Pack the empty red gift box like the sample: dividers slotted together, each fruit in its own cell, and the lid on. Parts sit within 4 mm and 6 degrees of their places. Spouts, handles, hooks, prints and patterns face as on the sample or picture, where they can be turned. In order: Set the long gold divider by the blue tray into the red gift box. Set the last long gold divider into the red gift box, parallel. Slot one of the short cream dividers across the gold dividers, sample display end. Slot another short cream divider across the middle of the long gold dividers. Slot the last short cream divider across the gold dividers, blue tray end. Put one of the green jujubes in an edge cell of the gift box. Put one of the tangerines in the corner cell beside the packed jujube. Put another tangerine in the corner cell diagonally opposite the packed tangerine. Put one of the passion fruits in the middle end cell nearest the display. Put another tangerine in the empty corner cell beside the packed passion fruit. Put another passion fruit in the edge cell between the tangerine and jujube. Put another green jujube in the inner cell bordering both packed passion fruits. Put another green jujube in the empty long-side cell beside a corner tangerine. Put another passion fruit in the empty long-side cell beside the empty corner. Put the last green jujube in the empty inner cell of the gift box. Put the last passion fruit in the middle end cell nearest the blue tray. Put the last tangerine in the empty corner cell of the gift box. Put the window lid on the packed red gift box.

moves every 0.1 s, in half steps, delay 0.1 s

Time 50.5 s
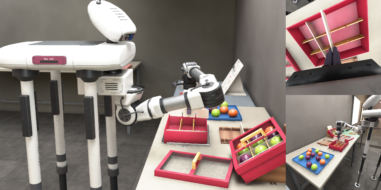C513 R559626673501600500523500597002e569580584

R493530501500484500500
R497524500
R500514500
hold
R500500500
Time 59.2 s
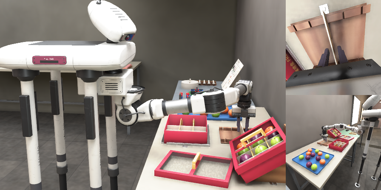C513 R627648661500600500599500484027e573589588

R500506500
hold
R500498500500502500473
hold
R500500500
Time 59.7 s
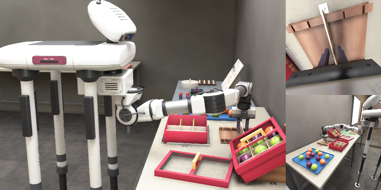C513 R627648661500600500599500483027e573589588

hold
hold
hold
hold
hold
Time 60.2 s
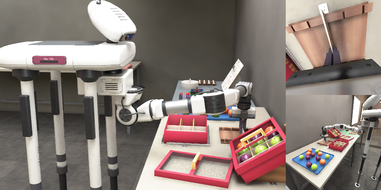C513 R626648661500600500599500483002e573589588

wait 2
R500492500
R500480500
R500462500
R500448500
R500448500
R500454500500498500500
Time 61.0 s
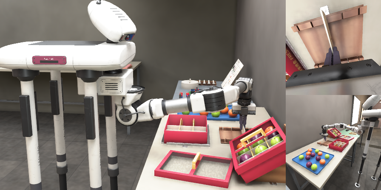C513 R627640661500600500599500483002e572584589

R498458501500490500500
R494454502499482498500
R483452508500472500500
R471454512500464500500
R458464518500460500500
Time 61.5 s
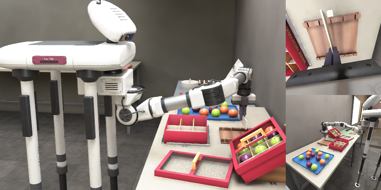C513 R624629662500600500600500498002e571579590

R448478521500460500500
R439492525500460500500
R435498528500460500500
R431500529500462503500
R431500529500462503500
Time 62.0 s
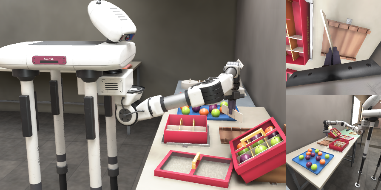C513 R610624668501600500594499533002e570578588

R431500529500460500500
R433500527500460500500
R433500527500462500500
R431500529501462502500
R431502529501460502500
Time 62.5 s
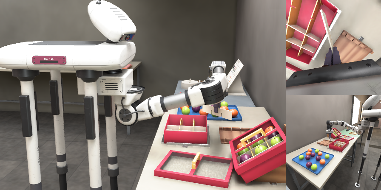C513 R593624676501600500578499563002e570578589

R431502529498460501500
R433500527498460501500
R433500527500460500500
R433500527501460502500
R431500529500462500500
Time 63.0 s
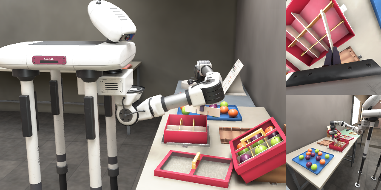C513 R576625683501600501550499586002e572578594

R433502527500462500500
R439508525500462500500
R458518518498466501500
R477528510498474501500
R490530503501486502500
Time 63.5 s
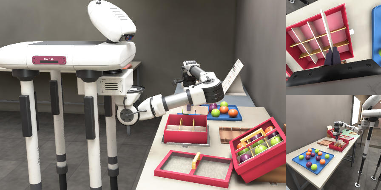C513 R562627689501600500521500598002e573580601

R496526501
R500514500
hold
hold
hold
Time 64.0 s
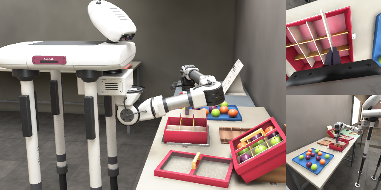C513 R561631690500600501517499599002e574582601

hold
R500502500
R502504499
R502508499
R502510499
R500512500
R499512498
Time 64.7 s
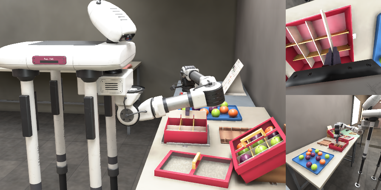C513 R561633689500600501517499599002e574583600

R499508498
hold
hold
R501510502
R501520502
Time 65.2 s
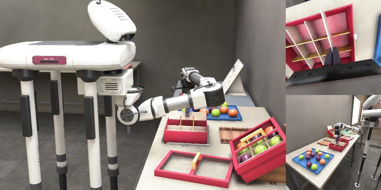C513 R561635689500600501517499599002e574584600

R500528500
R499530498
R499530498
R500530500
R500536500
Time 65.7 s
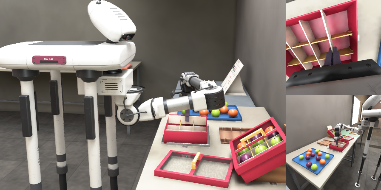C513 R561642689500600501517499599002e575587600

R500538500
R500534500
R500530500
hold
R500508500
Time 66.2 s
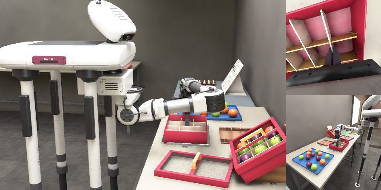C513 R561649689500600501517499599002e575591600

R500504500
hold
hold
R500500500
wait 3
R500500500500500500528
hold
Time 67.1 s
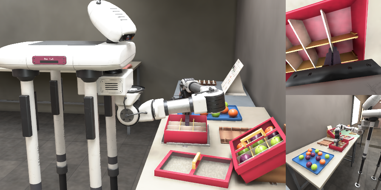C513 R561649689500600501517499599002e575590600

hold
hold
hold
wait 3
R500494500
R500482500
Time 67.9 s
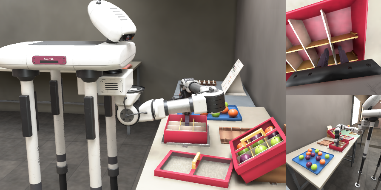C513 R561649689500600501517499599030e575590600

R500462500
R501446502
R500442500
R500446503
R502452509500506500500
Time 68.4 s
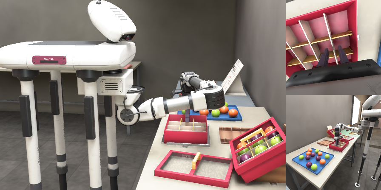C513 R561638689500600501517499599030e574584600

R502454522500512500530
R503468549500520500500
R505482578500526500500
R509494602499530498500
R510498614499532498500
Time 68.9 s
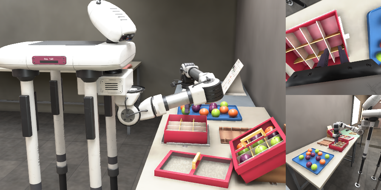C513 R562629701500600501532499595033e574579615

R509500618500532500500
R509500618502534499500
R510500619502534499500
R510500619502532499500
R510502619502532499500
